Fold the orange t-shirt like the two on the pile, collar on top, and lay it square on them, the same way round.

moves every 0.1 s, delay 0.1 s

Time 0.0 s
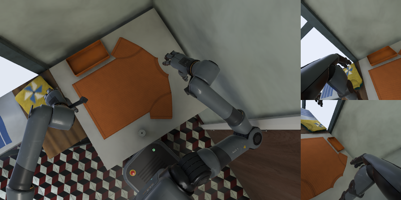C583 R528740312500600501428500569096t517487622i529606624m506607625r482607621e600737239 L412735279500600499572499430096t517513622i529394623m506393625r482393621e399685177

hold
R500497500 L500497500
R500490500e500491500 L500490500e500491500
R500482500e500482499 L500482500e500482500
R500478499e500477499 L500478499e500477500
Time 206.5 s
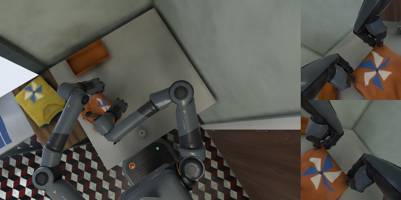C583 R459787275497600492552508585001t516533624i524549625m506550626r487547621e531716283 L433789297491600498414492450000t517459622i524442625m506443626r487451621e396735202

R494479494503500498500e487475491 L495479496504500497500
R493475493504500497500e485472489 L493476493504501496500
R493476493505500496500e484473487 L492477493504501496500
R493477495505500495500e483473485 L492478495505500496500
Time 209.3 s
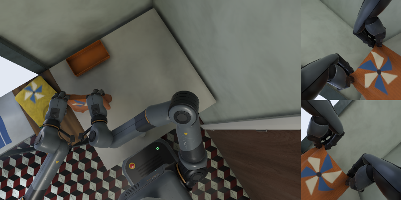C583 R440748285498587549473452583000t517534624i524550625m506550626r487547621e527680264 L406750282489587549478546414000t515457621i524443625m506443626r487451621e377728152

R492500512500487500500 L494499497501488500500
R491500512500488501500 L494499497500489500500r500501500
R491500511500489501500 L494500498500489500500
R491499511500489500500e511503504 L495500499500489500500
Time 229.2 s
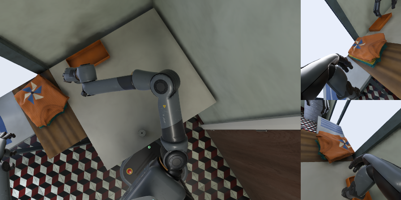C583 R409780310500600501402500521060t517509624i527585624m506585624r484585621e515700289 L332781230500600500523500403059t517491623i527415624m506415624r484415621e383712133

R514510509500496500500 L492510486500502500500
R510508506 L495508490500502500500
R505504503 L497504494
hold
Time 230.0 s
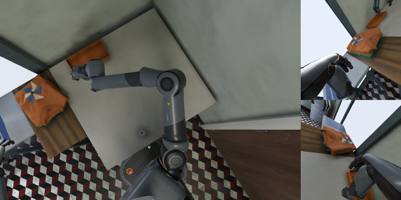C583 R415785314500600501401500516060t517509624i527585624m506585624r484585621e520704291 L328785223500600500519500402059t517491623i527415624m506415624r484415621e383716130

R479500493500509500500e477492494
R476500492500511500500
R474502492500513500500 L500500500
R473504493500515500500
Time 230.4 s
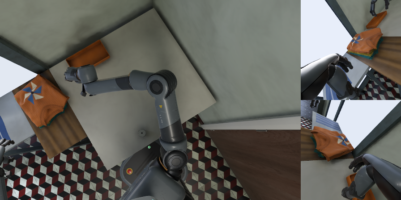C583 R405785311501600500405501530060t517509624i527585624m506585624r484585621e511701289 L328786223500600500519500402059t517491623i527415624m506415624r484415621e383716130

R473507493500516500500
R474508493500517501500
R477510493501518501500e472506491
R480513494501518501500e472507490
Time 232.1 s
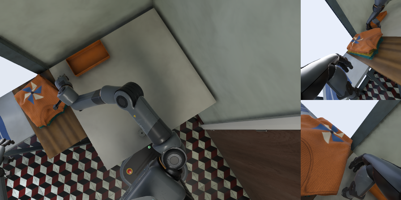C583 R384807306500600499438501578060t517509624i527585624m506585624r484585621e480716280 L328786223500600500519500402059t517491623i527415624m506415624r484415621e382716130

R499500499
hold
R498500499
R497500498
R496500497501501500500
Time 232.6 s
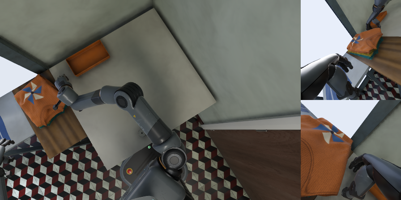C583 R383807305500600499438501578060t517509624i527585624m506585624r484585621e479716280 L328786223500600500519500402059t517491623i527415624m506415624r484415621e382716130

R495499497
R495499497
R495500496
R495500496
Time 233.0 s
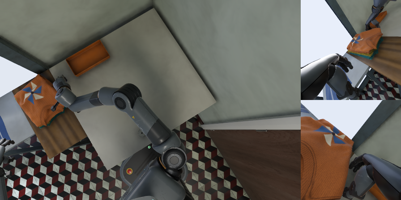C583 R381807304500600500438500579060t517509624i527585624m506585624r484585621e478717278 L328786223500600500519500402059t517491623i527415624m506415624r484415621e382716130

R495500496
R495500495
R495500495
R495499496
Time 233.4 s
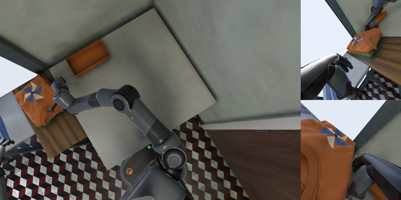C583 R379807302500600500438500579060t517509624i527585624m506585624r484585621e476718277 L328786223500600500519500402059t517491623i527415624m506415624r484415621e382716130

R496500496
R496500496
R497500496
hold
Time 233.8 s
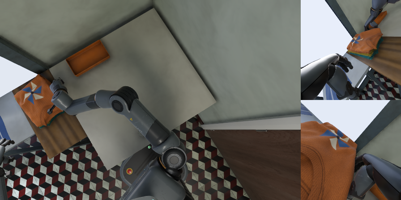C583 R377807301500600500438500579060t516509624i527585624m506585624r484585621e474719276 L328786223500600500519500402059t517491623i527415624m506415624r484415621e382716130

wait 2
Rt501499500i500500501
R502500502
R504499504
R506499506
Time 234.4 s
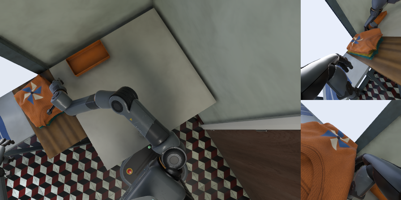C583 R377807300500600500438500579060t517508624i527585625m506585624r484585621e474719276 L328786223500600500519500402059t517491623i527415624m506415624r484415621e382716130

R507498506e505495503
R508496506i500500499e505493503
R508494506e507492504
R508493505
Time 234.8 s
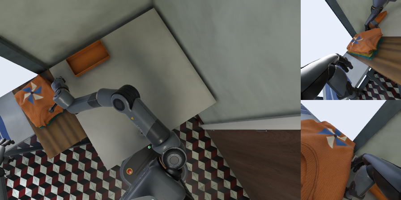C583 R380806303500600500438500579060t517508624i527585625m506585624r484585621e477717277 L328786223500600500519500402059t517491623i527415624m506415624r484415621e382716130

R509492504
R509490504
R509487504
R510485502
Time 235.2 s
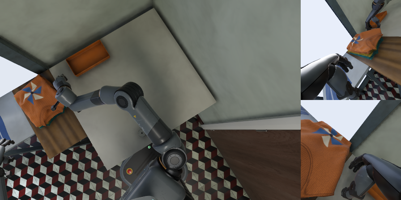C583 R384803305500600500438500579060t517508624i527585624m506585624r484585621e480713280 L328786223500600500519500402059t517491623i527415624m506415624r484415621e382716130

R511485501500499500500
R512484501500493500500
R514484502500487500500e521485507
R515484502500484500500e523485507
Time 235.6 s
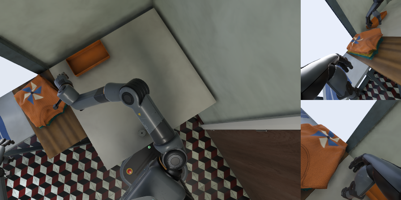C583 R388796305500600500435499576060t517508624i527585624m506585624r484585621e487708282 L328786223500600500519500402059t517491623i527415624m506415624r484415621e382716130

R516485502499483500500
R518486502499483500500e528493510
R520487503499483500500e530498511
R521489504500484500500e529498509
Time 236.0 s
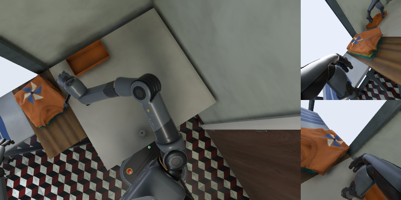C583 R395789306499600500418499557060t517508624i527585624m506585624r484585621e498703286 L328786223500600500519500402059t517491623i527415624m506415624r484415621e382716130

R521491504500486500500t500501500
R521492504500487499500
R521494504499488499500
R520495505499489500500
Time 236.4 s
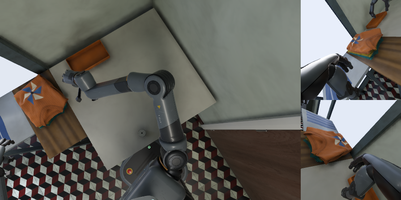C583 R405785308499600501407499537060t517508624i527585624m506585624r484585621e510701288 L328785223500600500519500402059t517491623i527415624m506415624r484415621e382716130

R519497505500490500500
R518498504500492499500
R515499503500493499500
R509499502
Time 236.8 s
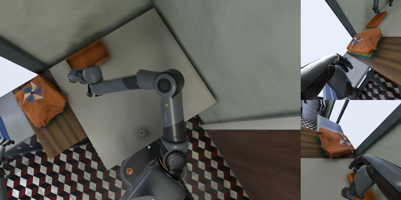C583 R413784310499600500403499523060t517509624i527585624m506585624r484585621e518701289 L328786223500600500519500402059t517491623i527415624m506415624r484415621e382716130

hold
hold
R499500500
R500500500t499497500i500502500m500503500r500503500 Lt500502500i500498500m500498500r500499500
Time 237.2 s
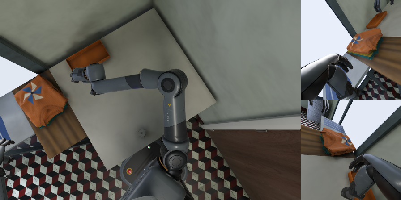C583 R415783310499600500402499519060t517509624i527585624m506585624r484585621e521701290 L328786223500600500519500402059t517491623i527415624m506415624r484415621e382716130

R503499497500501500500t499492500i501508500m500508500r499508500 L504498498500499500500t500507500i501493500m500493500r499493500
R506498494499502500500t500487500i501513500m500513500r499513500 L508497496500498500500t500513500i501488500m500487500r499488500
R509496491499503500500t500484499i501515500m500516500r499513499 L512495495500497500500t500516499i501484500m500484500r499484500
R510495490500503500500t500486498i501513499m500514500r499511500 L514495494500497499500t500515498i501486499m500485500r499485500
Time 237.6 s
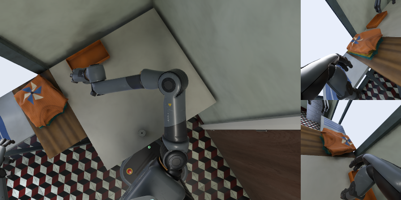C583 R416783309499600500402499521075t517501624i528593625m506593625r483593622e522700289 L329785222500600500521500402073t517498624i528408625m506408625r483408621e383715128

R511495488500504500500r499508500e515501500 L516495493500497499500
R512495488500504500500r499506500e517502500 L516494492500496500500
R512495487500504500500e516501499 L517493492500496500500
R513495487500504499500 L518493492500496500500e507491486
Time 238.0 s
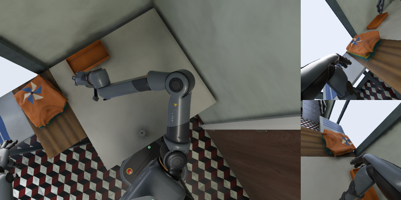C583 R421781304499600500403499526096t516488622i529606623m506607625r482606621e528700289 L336783219500600500526500403096t517512622i529394624m506393625r482393621e385711122

R513494487500504499500 L518494492500496500500e508491486
R512494487499504500500 L517494493500496500500
R511496488499504500500 L516495493500497500500
R510496489500504500500 L514495494500497499500
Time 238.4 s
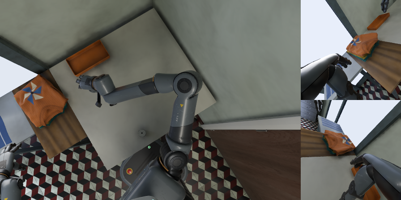C583 R426778299500600500405500532096t516487622i529606623m506607625r482607621e535700288 L343780216500600500532500405096t517513622i529394624m506393625r482393621e389708115

R508496491500503499500 L512496494500497499500
R506497493500502499500 L509497496
R504499495 L505499498499499500500
L502500499
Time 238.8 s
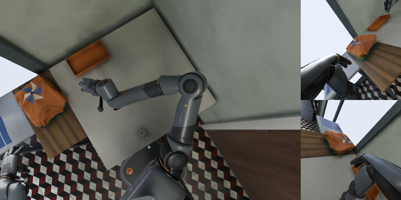C583 R430777295500600500407500537096t516487622i529606623m506607625r482607621e539701287 L349778213500600501536500407096t517513622i529394624m506393625r482393621e391707110

L501500500500500500500
L500500500
hold
hold
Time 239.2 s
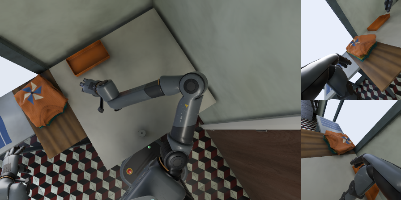C583 R431777294500600500407500537096t516487622i529606623m506607625r482607621e540701287 L349778213500600500536500407096t517513622i529394624m506393625r482393621e391707110

hold
hold
hold
hold
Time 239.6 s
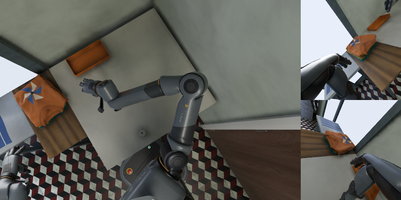C583 R431777294500600500407500537096t516487622i529606623m506607625r482607621e540701287 L349778213500600500536500407096t517513622i529394624m506393625r482393621e391707110

hold
hold
hold
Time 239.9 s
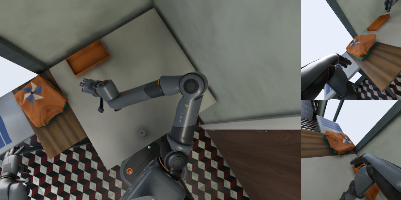C583 R431777294500600500407500537096t516487622i529606623m506607625r482607621e540701287 L349778213500600500536500407096t517513622i529394624m506393625r482393621e391707110

hold
hold
hold
hold
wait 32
done
